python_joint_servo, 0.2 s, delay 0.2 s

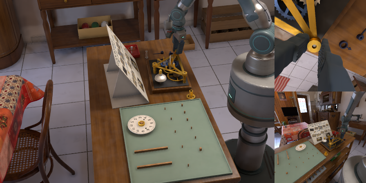R joints 30 29 119 -7 27 131, 445 -258 98, 5 -9 -99, 42 -90 10, 23. Torso joints 165. Base. Camera 554 1607 1242, 5 -79 -61, -100 -3 -5
arm.servo_j([0.527, 0.512, 2.078, -0.130, 0.466, 2.295])
arm.gripper.move(0.023)
torso.move(0.165)
base.move(0.000, 0.000, 0.000)

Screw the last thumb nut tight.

arm.servo_j([0.521, 0.516, 2.072, -0.165, 0.488, 2.571])
arm.gripper.move(0.000)
